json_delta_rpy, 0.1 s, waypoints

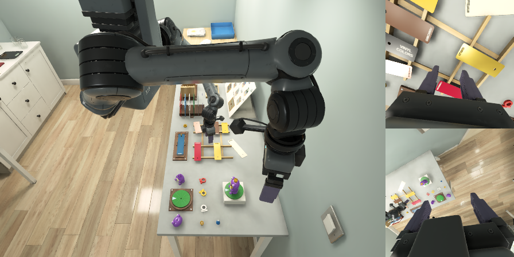R 541 -374 659, 0 0 -100, 0 -100 0, 94. L 265 222 64, 1 1 -100, 52 -85 0, 50. Base. Camera 468 -675 1109, -23 66 -72, 96 28 -5

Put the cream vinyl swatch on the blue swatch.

{"right": {"position": {"x": 0.0, "y": 0.2, "z": -0.3}, "rotation": {"roll": 0.1, "pitch": 0.0, "yaw": 0.0}}, "left": {"position": {"x": 91.8, "y": -5.9, "z": -0.1}, "rotation": {"roll": -0.2, "pitch": 0.2, "yaw": -34.1}}, "base": {"forward": 0.5, "left": 0.2, "turn_left": 0.0}}
